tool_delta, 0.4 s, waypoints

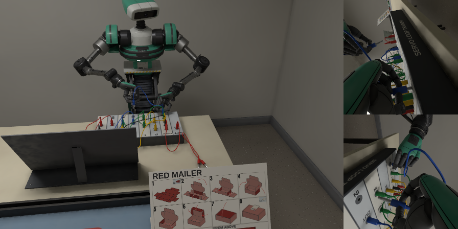R -215 771 1553, 23 66 -72, 96 -1 29, 2, tips 18 34 106, 19 56 108, 6 45 63, -10 43 56, -22 42 51. L -50 842 1571, 6 47 -88, 98 11 13, 1, tips 12 -35 105, 19 -57 107, 6 -45 63, -10 -43 56, -22 -42 51. Base. Camera 924, 0 48 88, 100 0 0

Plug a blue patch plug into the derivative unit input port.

R500499502500500500498t501511494i503488493m500500500r500499500l501499501 L517502508499501501499t507484491i503516490m500500500r500500500l500500500 B500500500
